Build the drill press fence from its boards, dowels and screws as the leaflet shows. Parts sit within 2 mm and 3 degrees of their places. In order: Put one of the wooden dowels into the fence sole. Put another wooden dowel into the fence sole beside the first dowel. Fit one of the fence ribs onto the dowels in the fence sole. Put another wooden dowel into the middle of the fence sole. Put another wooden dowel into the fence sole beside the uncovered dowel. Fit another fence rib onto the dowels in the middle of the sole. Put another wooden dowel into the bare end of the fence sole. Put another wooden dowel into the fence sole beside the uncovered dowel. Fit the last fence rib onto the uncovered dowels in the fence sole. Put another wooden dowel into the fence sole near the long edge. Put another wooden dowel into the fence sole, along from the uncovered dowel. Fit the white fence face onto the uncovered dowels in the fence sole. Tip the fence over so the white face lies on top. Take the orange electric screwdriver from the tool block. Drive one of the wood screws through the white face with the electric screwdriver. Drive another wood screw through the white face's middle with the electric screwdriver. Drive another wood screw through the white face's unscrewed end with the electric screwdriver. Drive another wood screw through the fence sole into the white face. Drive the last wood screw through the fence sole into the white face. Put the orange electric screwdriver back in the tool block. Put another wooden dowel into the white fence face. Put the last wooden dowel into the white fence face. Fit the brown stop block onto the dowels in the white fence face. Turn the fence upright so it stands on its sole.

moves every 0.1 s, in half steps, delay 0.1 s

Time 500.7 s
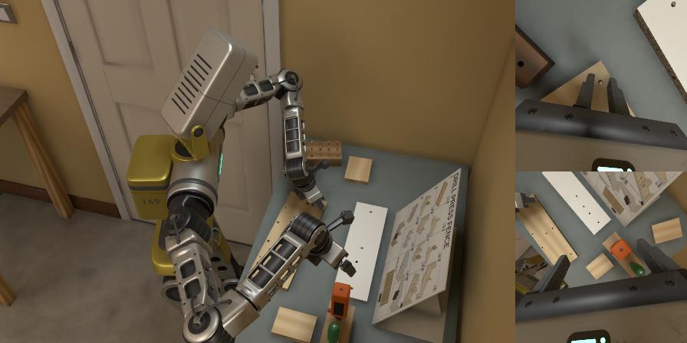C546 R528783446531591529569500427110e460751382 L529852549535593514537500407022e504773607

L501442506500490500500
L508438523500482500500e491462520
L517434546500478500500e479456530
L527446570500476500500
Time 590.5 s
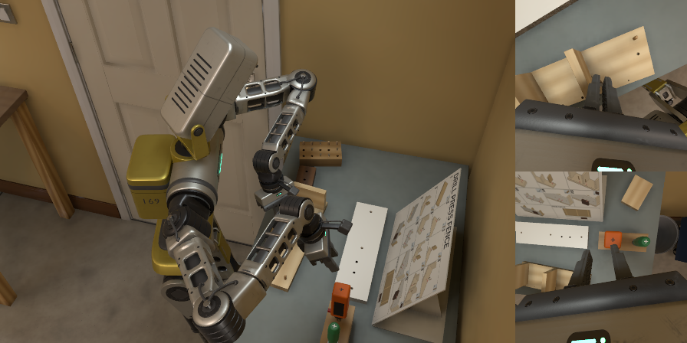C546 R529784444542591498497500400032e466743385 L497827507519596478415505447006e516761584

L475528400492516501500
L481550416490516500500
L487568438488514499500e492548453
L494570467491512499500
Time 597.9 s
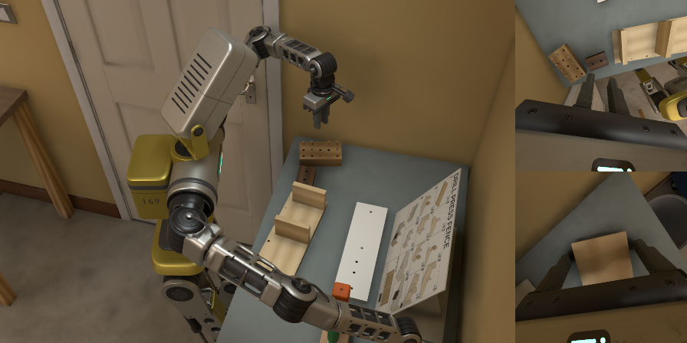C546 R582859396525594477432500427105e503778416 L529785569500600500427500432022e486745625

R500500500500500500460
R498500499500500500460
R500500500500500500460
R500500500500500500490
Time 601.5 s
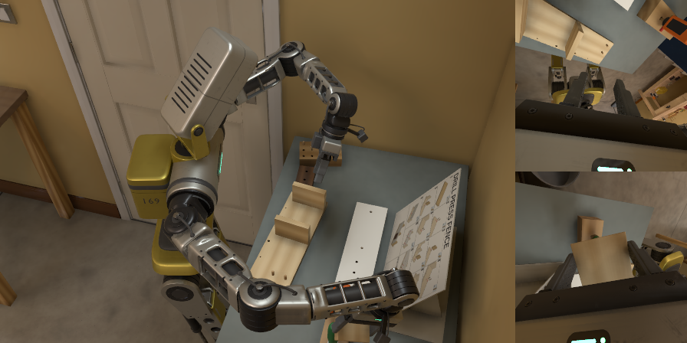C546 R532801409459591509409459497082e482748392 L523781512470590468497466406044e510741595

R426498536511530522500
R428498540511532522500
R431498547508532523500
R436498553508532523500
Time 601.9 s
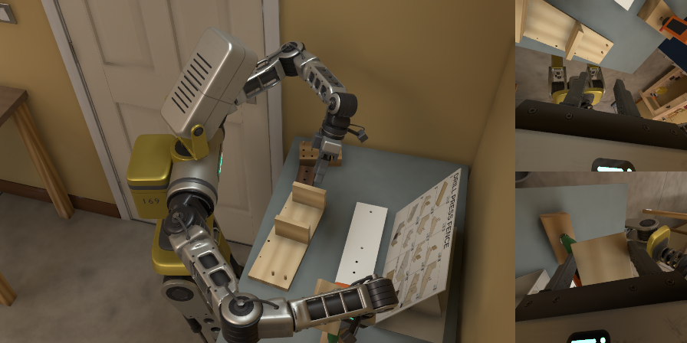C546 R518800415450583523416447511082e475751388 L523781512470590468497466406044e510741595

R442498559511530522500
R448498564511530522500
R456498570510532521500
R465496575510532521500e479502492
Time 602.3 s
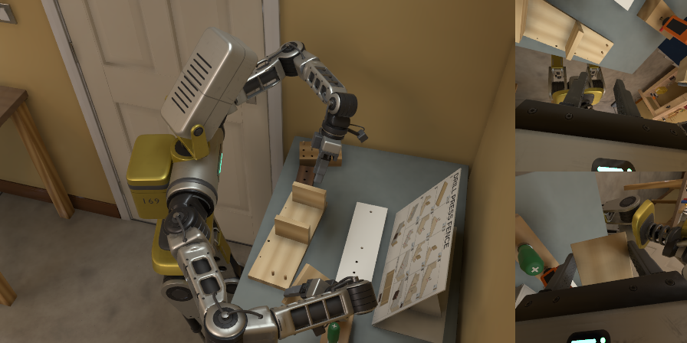C546 R506799427444573540430433524082e468753384 L523781512470590468497466406044e510741595

R472496578510532521500
R480496581510532521500
R489498582511532522500
R495496584511532522500
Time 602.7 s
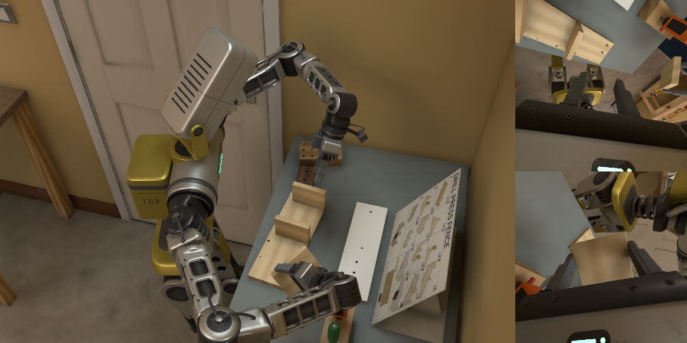C546 R499798443445561556448422534082e465754383 L523781512470590468497466406044e510741594

R502496584510532521500
R505496584510534521500
R510496583510534521500
R513496582511532520500e520494509
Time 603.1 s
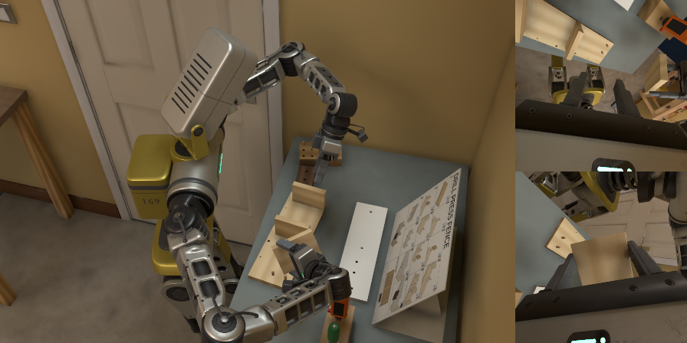C546 R499797463452547574472412538082e467756384 L523781512470590468497466406044e510741594

R516496582511532520500e528480512 Le497494500
R518496583508532520500e533476518
R516498589507528517500e543478523 L500500500
R518500596505522513500e556486532
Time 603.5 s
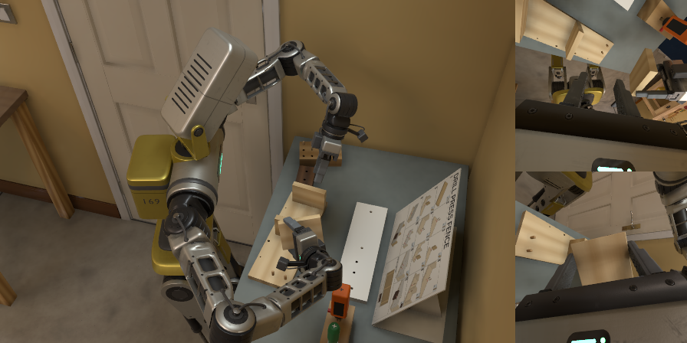C546 R503797480463536586494407536082e475752388 L523782512470590468497466406044e509740594

R518500603504512508500e573490546
R514502605
R513500590
R510502563
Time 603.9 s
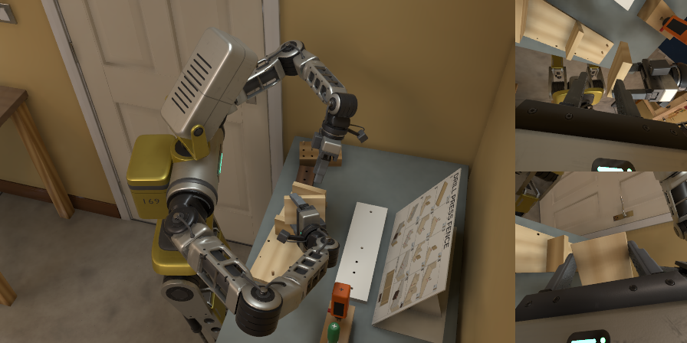C546 R506796499467532589501406534082e487750395 L523782512470590468497466406044e509740594

R506502533
hold
hold
hold
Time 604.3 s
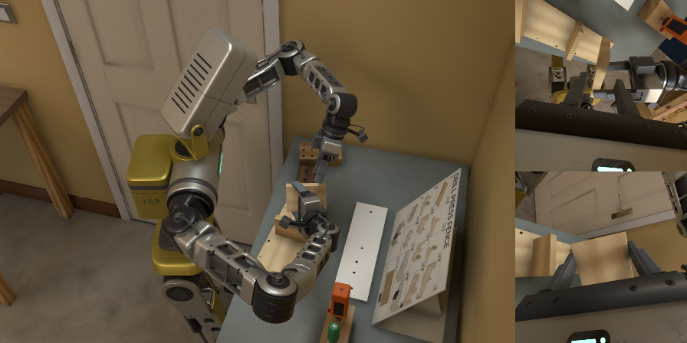C546 R507797508468532589501406534082e493750401 L523782512470590468497466406044e509740594

L495518494
L488534489500498500500
L486540488
L488536489
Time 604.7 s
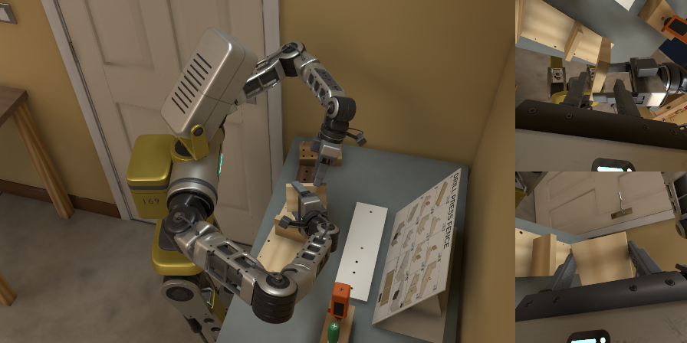C546 R507797508468532589501406534082e493750401 L521785511470590468498466406044e510741594

L489534488
L489532488
L491526491
L495518494
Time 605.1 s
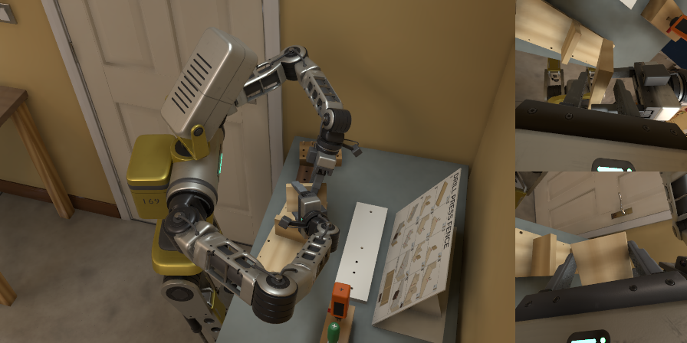C546 R507797508468532589501406534082e493750401 L519793508470590468498466406044e511745593

L496510495
hold
hold
L500500503500500500460
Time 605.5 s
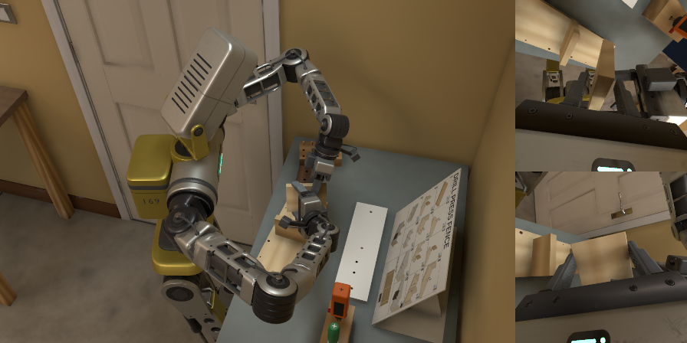C546 R507797508468532589501406534082e493750401 L518795507470590468498466406044e512745593

L502500501500500500460
L500500500500500500467
hold
hold
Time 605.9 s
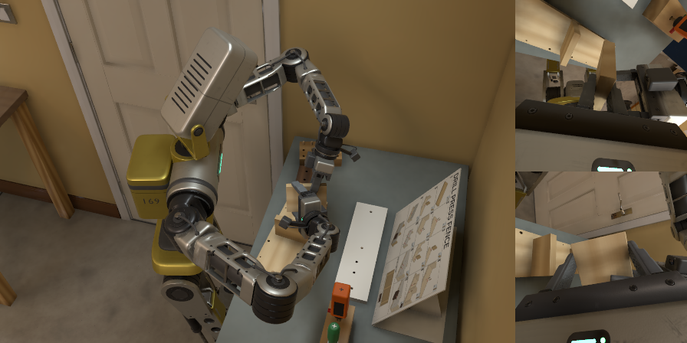C546 R507797508468532589501406534082e493750401 L518795507470590468498466406018e512745593

hold
R499500502498500499522
hold
hold
hold
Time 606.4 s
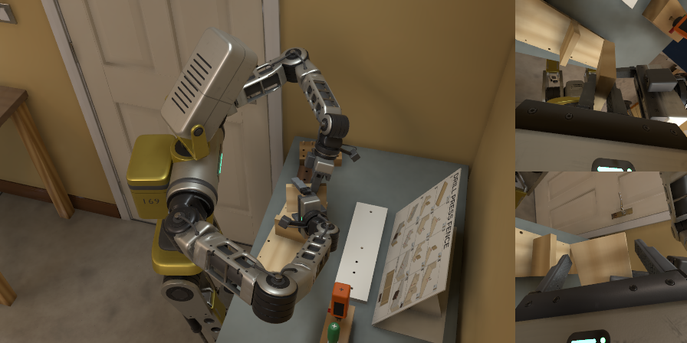C546 R507797508468532589500406534104e493750401 L518795507470590468498466406018e512745593

R504496491
R511490474
R518484454 L497500508
R521478439e467486474 L493506520
R518480442500498497500e470482479 L490512532
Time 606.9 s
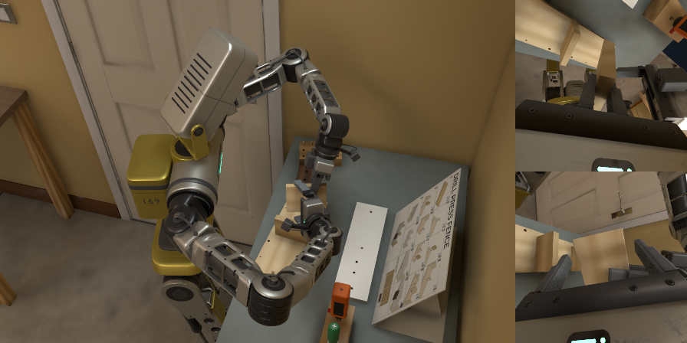C546 R510794501468532589500406534104e488748397 L518795508470590468498466406018e511746595

R512488462499494492500 L484514540
R508494474497490483500 L481506552
R511492471496484475500 L476492566
R510490465493480471500 L475468546
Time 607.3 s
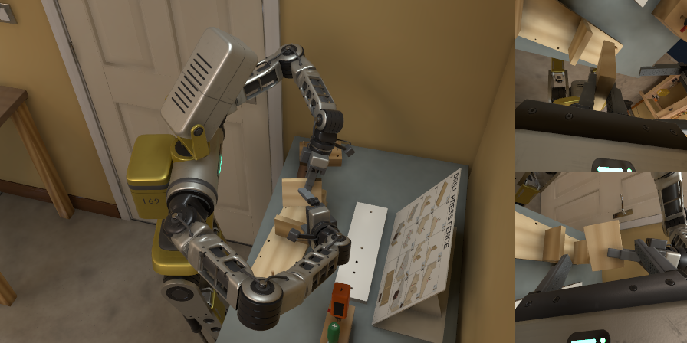C546 R512792493467535588493407535104e485746395 L515798516471590468498466406018e507747602

R512492462492480470500 L475446497
R515494461493480471500 L472444449
R517496461493480471500 L467462418e529462435
R519496462492480470500 L462482408
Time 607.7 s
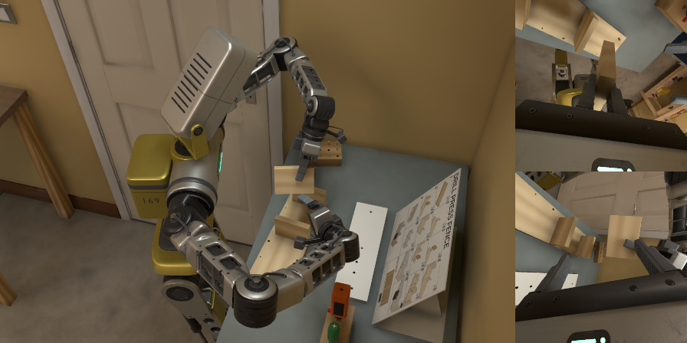C546 R515790485464547580468413537104e483743395 L509789518471590468498466406018e505743604

R519494462489478470500 L459494405
R520494460488478472500 L459502405503504500500
R522498462488478472500 L461510409509512497500
R523498460488480472500 L462526415514516498500
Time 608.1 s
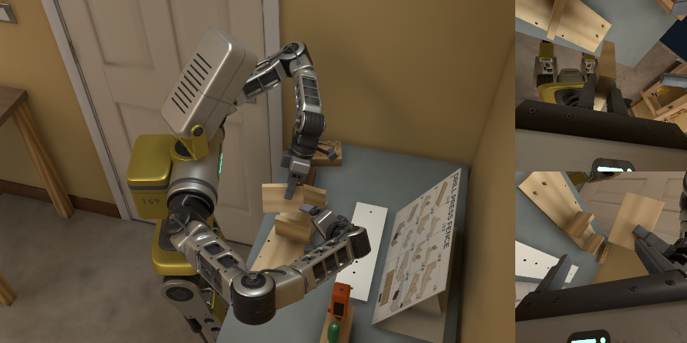C546 R519789477464561571444425536104e483740395 L501787498470591470497468405018e512737586

R523496460488480472500 L465546424515518496500
R525496461487478474500 L474568443515518496500
R526498460484478474500 L486586468515520496500
R526498460483478476500 L495598489515520496500
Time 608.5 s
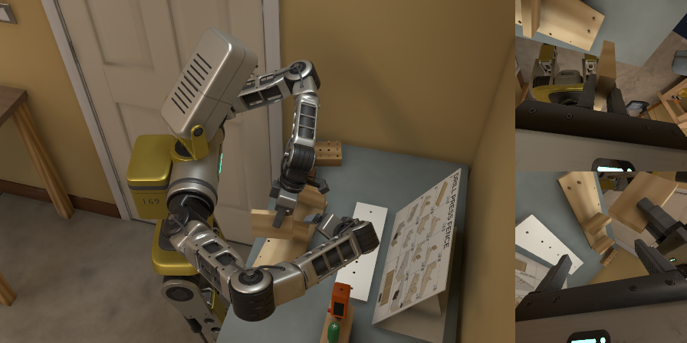C546 R525788467468575557423444531104e483737396 L493798481470594487482480404018e515739558

R527496458483480476500 L499602502515518496500
R530496457481480475500e499478509 L501602506515518496500
R528496456480480476500 L501602506517518497500
R531496456477480477500 L501590506515516496500
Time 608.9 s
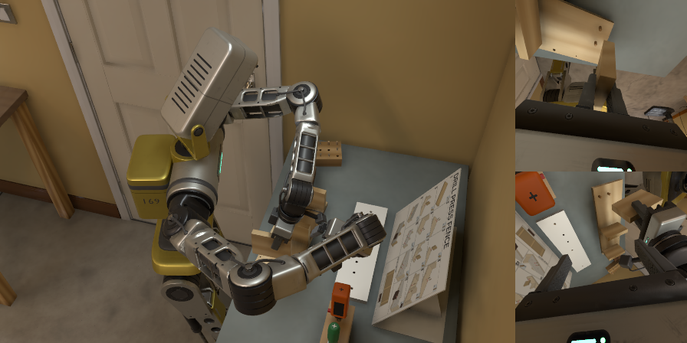C546 R531787458476587542410463524104e483733398 L493820481471596502468492406018e516749547

R530496453477480477500 L502570504512512496500
R530496453477480477500 L500542503507508497500
R530494453476482478500 L499518502
R533494452473482479500
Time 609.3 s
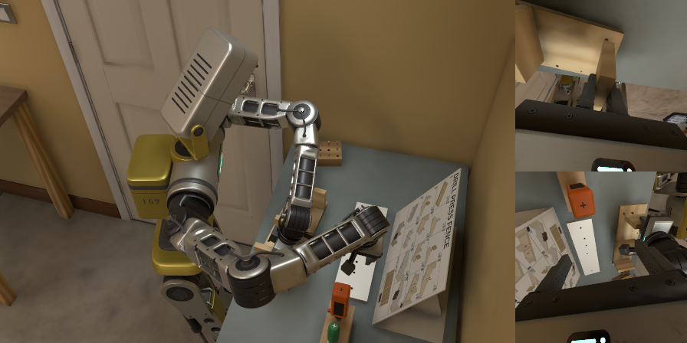C546 R536787449485595526403480516104e482731399 L493833481473596512460500408018e515754542

R534494451472482481500
R531494456474486484500e502496504
R524494463479490488500e503504500
R514496476487494491500
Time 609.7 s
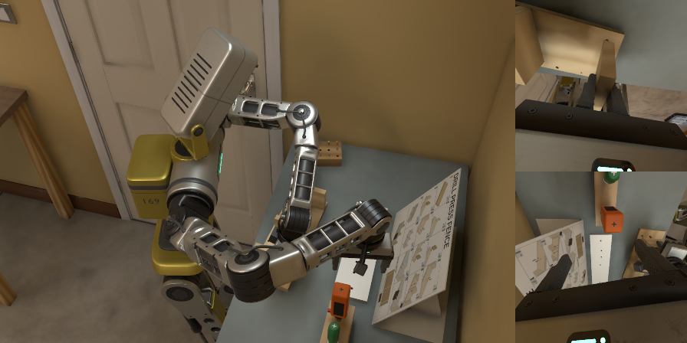C546 R543785439496600506400496506104e483729400 L493834481474596512460500408018e515754542

R507498490493498495500
hold
hold
hold
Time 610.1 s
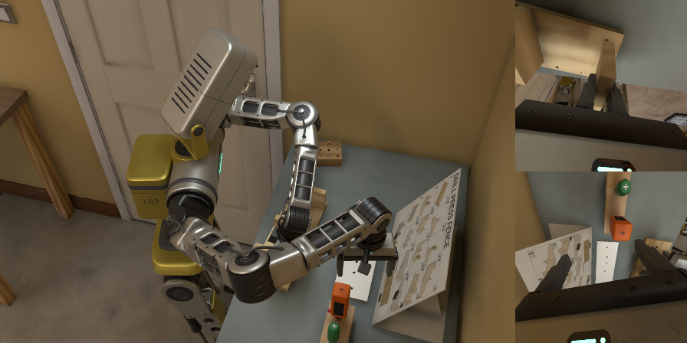C546 R546785436500600500400500503104e483729400 L493834481474596512460500408018e515754542

L501518498
L501536498
L501534498
L503520500
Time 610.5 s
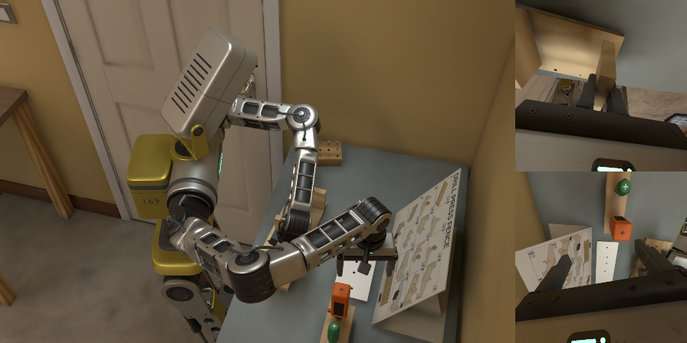C546 R545785436500600500400500503104e483729400 L493837481473596512460500408018e515757541

L500512500
L500512500
L500512500
L502514501
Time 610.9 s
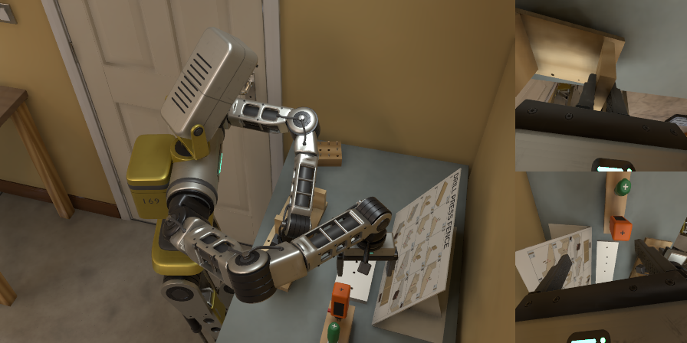C546 R545785436500600500400500503104e483729400 L493841481473596512460500408018e515759540

L501520498
L501522498
L501520498
hold
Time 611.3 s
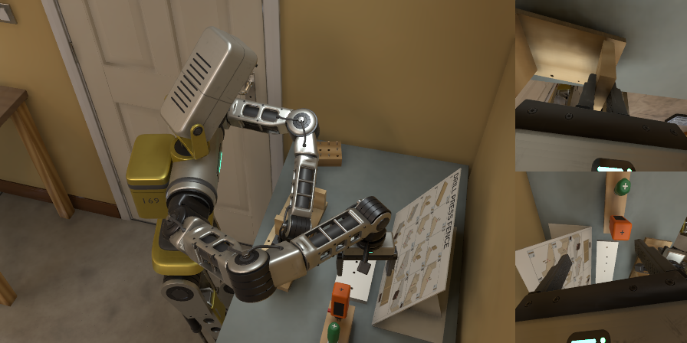C546 R545784436500600500400500503104e483729400 L493842481473595512460500408018e515760540

hold
L501510498
L501504498500502497513
L501502498
hold
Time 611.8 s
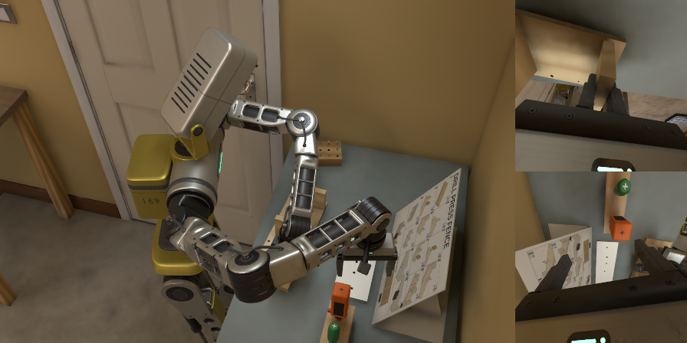C546 R545785436500600500400500503104e483729400 L493842481473595512460500408018e515760540

L500500500500500500500
L500496500
L499476502
L496454502
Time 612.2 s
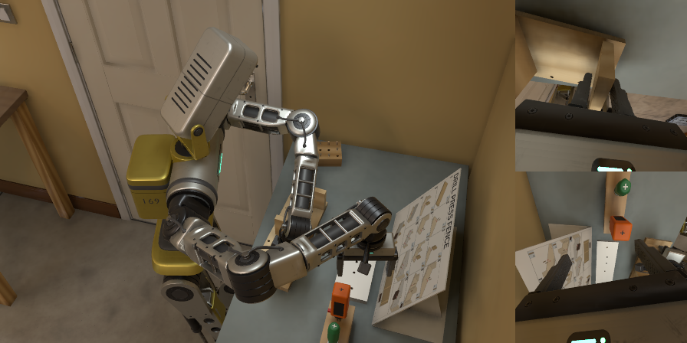C546 R545785436500600500400500503104e483729400 L493842481473596512460500409031e515760540

L496444502
L496448502
L496468502
hold
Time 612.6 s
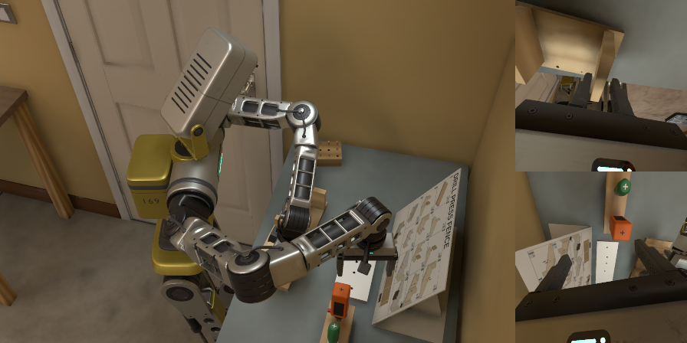C546 R545785436500600500400500503104e483729400 L492832482473596512460500409031e515753542

L500500500
L500500500500500500470
hold
hold
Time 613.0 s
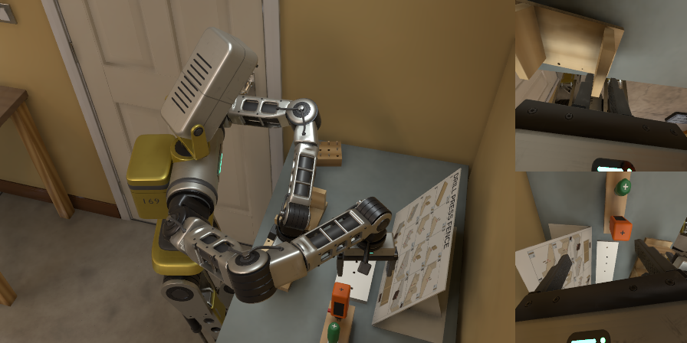C546 R545785436500600500400500503104e483729400 L492830482473596512460500408000e515752542

hold
L500502500
L500510500
L500518500
L500522500
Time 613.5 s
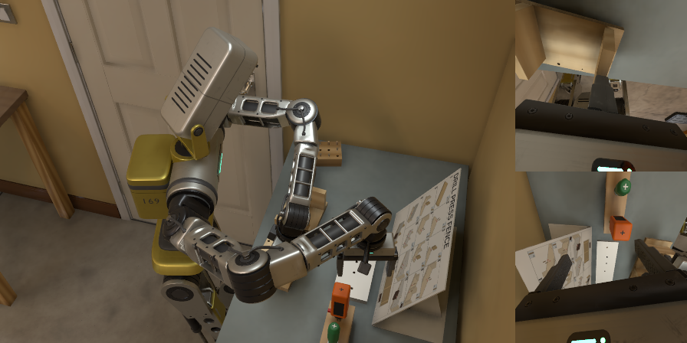C546 R545785436500600500400500503104e483729400 L492831482473596512460500408000e515753542

L501522498
L501528498
L500536500
L500534500
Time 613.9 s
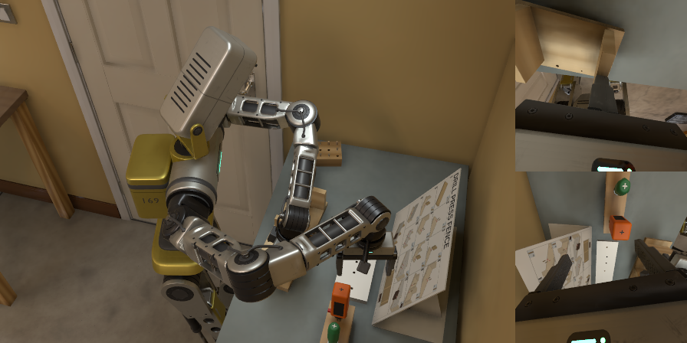C546 R545784436500600500400500503104e483729400 L492833482473596512460500409000e515754542

L500538500
L500576500
L500612500
R505504496 L504502498500500500510
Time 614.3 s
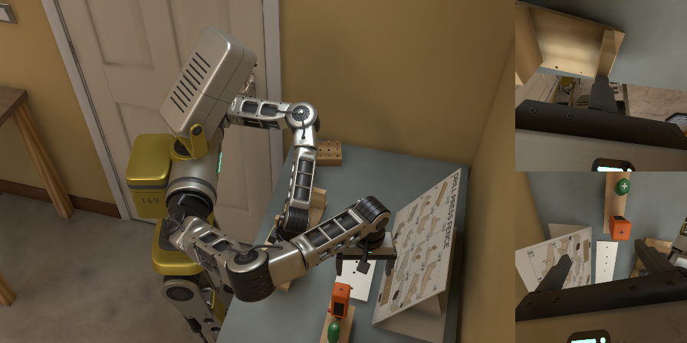C546 R545784436500600500400500503104e483729400 L492835482473596512460500409000e515756541

L502502497500500500505
L500504497
hold
hold
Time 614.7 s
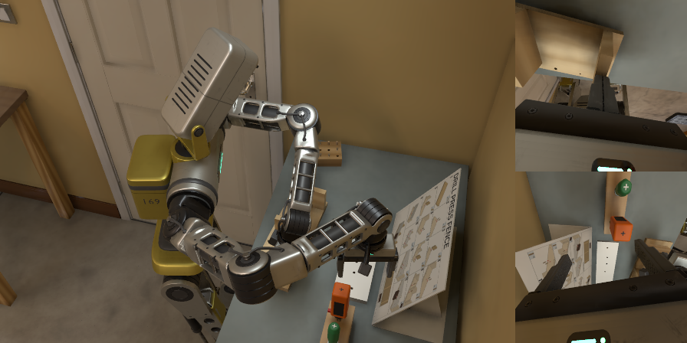C546 R546785436500600500400500503104e483729400 L493835481473596512459500409000e515756541

L499478502
L501458508502498501500
L505464538506486499500
L510486573511472495500
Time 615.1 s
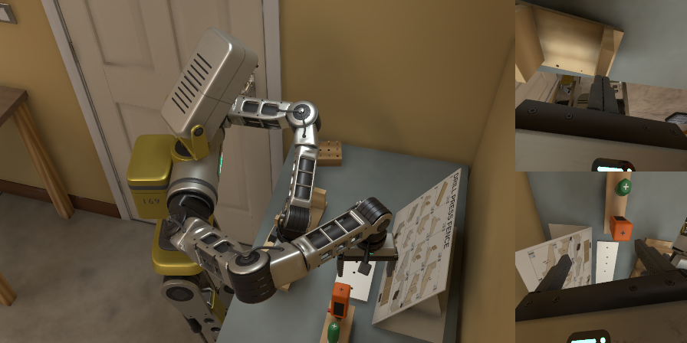C546 R546785436500600500400500503104e483729400 L493831482473596512460500408000e515753542

L511496588513466495500
L511496586513466495500
L509496582512466494500
L507498581511466491500
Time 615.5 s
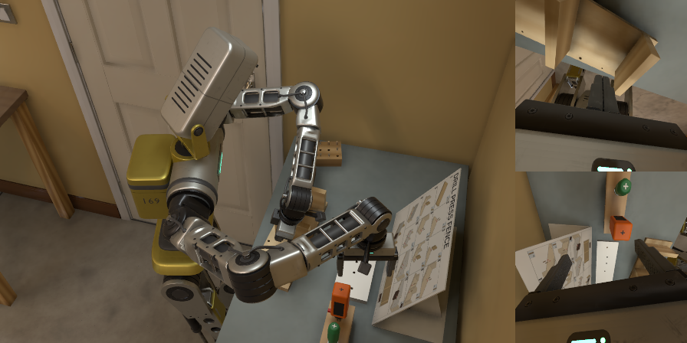C546 R546785436500600500400500503104e483729400 L495829498474595514482509402000e517747556

L507498578511466491500
L506496572510466492500
L506496568510466492500
L507498566511466491500
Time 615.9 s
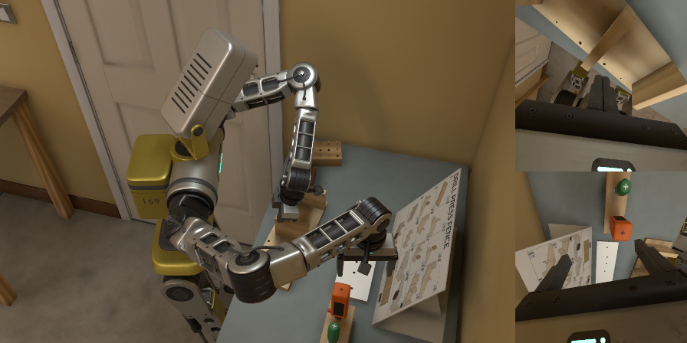C546 R545785436500600500400500503104e483729400 L496828515476596515508517402000e516741570

L507498563510466490500
L506498561510466490500
L507498556510466490500
L508498555509466491500
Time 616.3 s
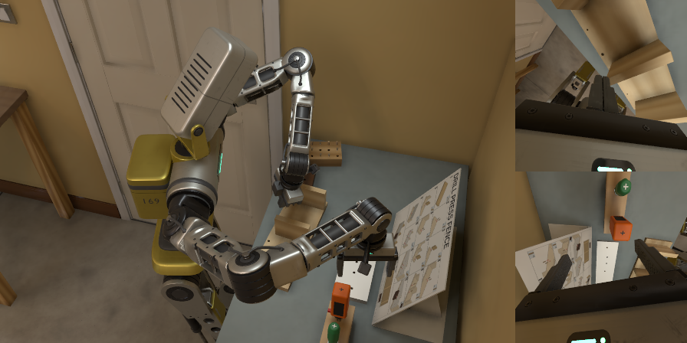C546 R545785436500600500400500503104e483729400 L498828529479597516534522409000e513736581

L509498553509466491500
L511498551510466490500
L513498548511466491500
L516498547510466492500e483506545
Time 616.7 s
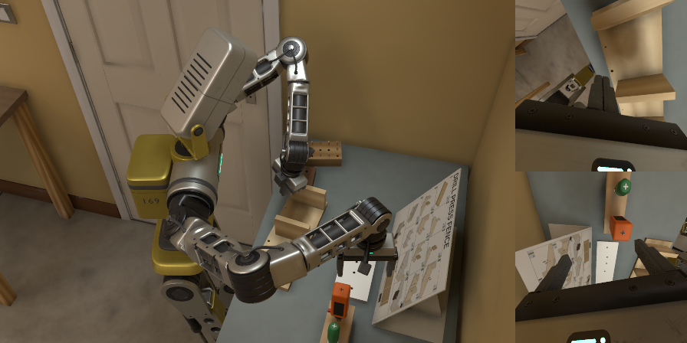C546 R545785436500600500400500503104e483729400 L500827540482597517558524422000e509732590

L518498547509466491500e482518553
L518500547510466490500e482524553
L520500545511466491500e483528549
L522500545510466492500e481526545
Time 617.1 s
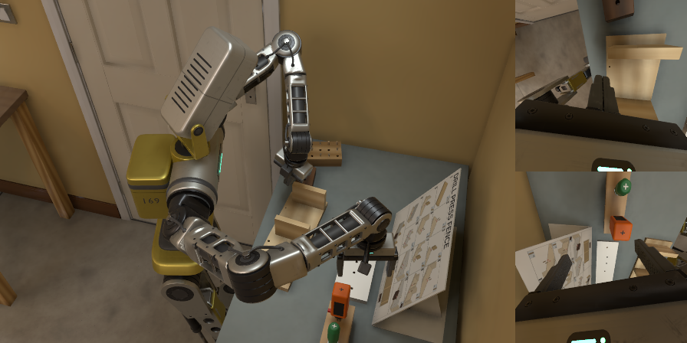C546 R546785436500600500400500503104e483729400 L503827550484597519577524441000e505735600

L527498546510464492500e480524540
L528498547511466491500e479524541
L530498548510466492500e480522532
L532498549512466494500e480524532
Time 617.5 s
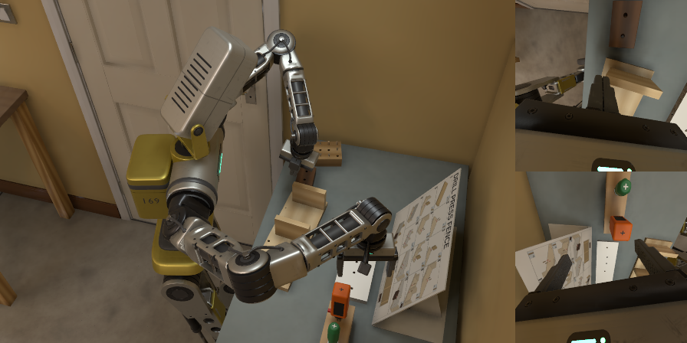C546 R545785436500600500400500503104e483729400 L508827560484596522591523465000e500741610

L533498550512466494500e482520526
L538498551512466494500
L543496554512466494500
L543494557512466494500e486508517
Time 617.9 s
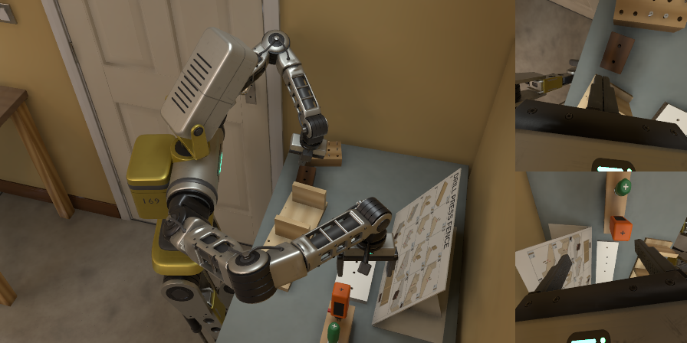C546 R545785436500600500400500503104e483729400 L516826571482595526598520492000e496744616

L544490560512466494500e485514519
L545490561511464495500e487510515
L549486563511464495500
L551484567511466495500
